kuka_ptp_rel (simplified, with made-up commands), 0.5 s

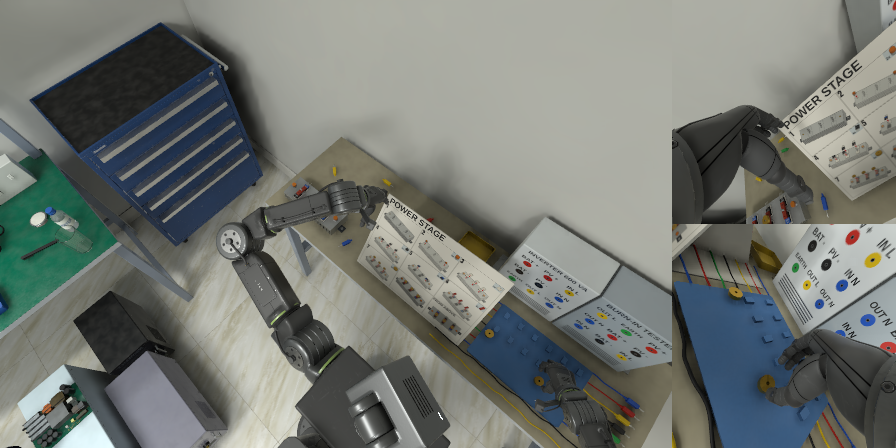R joints 125 73 -147 119 74 -29 22, 467 -285 54, 0 0 -100, 87 50 0, 35, tips 12 15 105, 18 63 105, 4 63 105, -11 63 102, -23 66 92. L joints 147 78 -117 119 90 -81 40, 448 330 313, 0 0 -100, -100 0 0, 81, tips 13 10 103, 18 -89 104, 3 -90 105, -11 -90 102, -24 -88 86. Torso joints 675. Base. Camera 42 13 1211, 30 36 -88, 68 -73 -7

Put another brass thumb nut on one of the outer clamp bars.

R: PTP_REL {A1 -9.38, A2 0.48, A3 6.04, A4 -1.41, A5 -5.05, A6 1.36, A7 2.16}
L: PTP_REL {A1 0.06, A2 -0.07, A3 0.05, A4 -0.11, A5 0.10, A6 -0.08, A7 -0.06}
SET_torso({t1 -0.9})
